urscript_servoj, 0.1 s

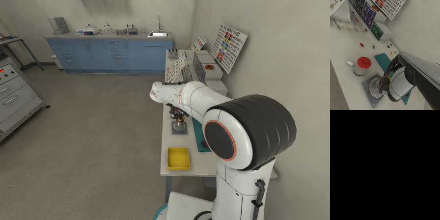R joints -36 16 103 -66 76 84, 589 212 111, 4 -3 -100, 66 -75 4, 0, tips 25 53 153, 26 81 156, 9 62 92, -14 58 82, -31 58 74. Torso joints 459. Camera 23 176 682, 72 17 -68, 23 -97 0
servoj([-0.6313, 0.2802, 1.7909, -1.1503, 1.3320, 1.4744])
rq_move(255)
set_thumb([0.025, 0.053, 0.153])
set_index([0.026, 0.081, 0.156])
set_middle([0.009, 0.062, 0.092])
set_ring([-0.014, 0.058, 0.082])
set_little([-0.031, 0.058, 0.074])
set_torso([0.459])

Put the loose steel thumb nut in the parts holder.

servoj([-0.6332, 0.2754, 1.7882, -1.1512, 1.3390, 1.4683])
set_thumb([0.026, 0.059, 0.150])
set_index([0.027, 0.073, 0.152])
set_middle([0.009, 0.063, 0.089])
set_ring([-0.014, 0.060, 0.080])
set_little([-0.030, 0.058, 0.073])
